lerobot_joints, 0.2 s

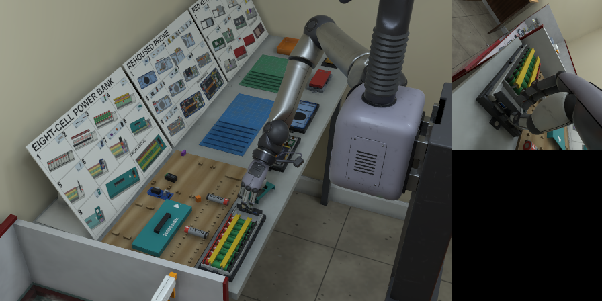R joints 102 48 36 128 2 7 -124, 333 -19 39, 16 15 -97, 5 98 16, 13, tips 12 27 104, 20 52 106, 5 52 106, -8 34 55. Torso joints 828. Base. Camera -64 1010 1065, 33 -72 -61, -92 -40 -1
{"j1.pos": 101.6, "j2.pos": 48.1, "j3.pos": 35.6, "j4.pos": 128.3, "j5.pos": 2.4, "j6.pos": 7.2, "j7.pos": -124.4, "grip.pos": 16, "thumb_x.pos": 12.4, "thumb_y.pos": 26.6, "thumb_z.pos": 104.4, "index_x.pos": 20.2, "index_y.pos": 51.9, "index_z.pos": 105.7, "middle_x.pos": 5.2, "middle_y.pos": 52.2, "middle_z.pos": 105.5, "ring_x.pos": -8.4, "ring_y.pos": 33.9, "ring_z.pos": 54.8, "t1.pos": 828.1, "forward.pos": 0.0, "left.pos": 0.0, "turn_left.pos": 0.0}

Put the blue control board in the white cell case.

{"j1.pos": 105.5, "j2.pos": 47.9, "j3.pos": 33.8, "j4.pos": 130.1, "j5.pos": 3.5, "j6.pos": 6.9, "j7.pos": -123.5, "grip.pos": 17, "thumb_x.pos": 12.4, "thumb_y.pos": 25.9, "thumb_z.pos": 104.4, "index_x.pos": 20.2, "index_y.pos": 51.8, "index_z.pos": 105.8, "middle_x.pos": 5.2, "middle_y.pos": 52.3, "middle_z.pos": 105.5, "ring_x.pos": -8.8, "ring_y.pos": 34.0, "ring_z.pos": 54.6, "t1.pos": 828.0, "forward.pos": 0.0, "left.pos": 0.0, "turn_left.pos": 0.0}
